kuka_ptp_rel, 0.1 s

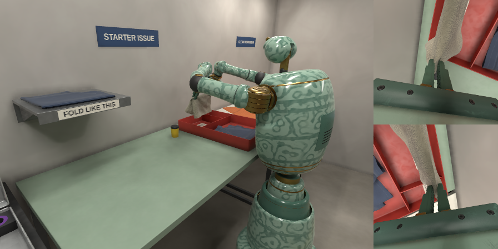R joints 102 19 -74 71 104 -108 -11, 668 -105 248, 40 5 -91, 91 9 41, 9. L joints 109 15 -85 73 108 -108 9, 646 71 248, 40 4 -91, -91 -10 -40, 7. Torso joints 266. Base. Camera -399 1091 554, 70 -64 -32, -67 -74 -1

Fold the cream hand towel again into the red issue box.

R: PTP_REL {A1 -0.66, A2 -1.43, A3 0.65, A4 -3.28, A5 -3.95, A6 3.57, A7 -3.42}
R: GRIP(5.5)
L: PTP_REL {A1 -0.81, A2 -1.08, A3 0.43, A4 -3.09, A5 -3.88, A6 2.65, A7 -2.81}
L: GRIP(4.1)
